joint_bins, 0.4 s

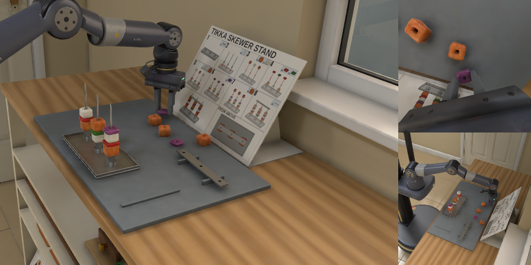R joints -8 75 24 0 81 -28, 725 98 39, 0 0 -100, -59 81 0, 30. Torso joints 532. Base. Camera 56 -1072 585, 51 75 -42, 84 -54 6

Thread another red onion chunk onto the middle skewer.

132 78 195 128 111 91 60 128 128 128 128
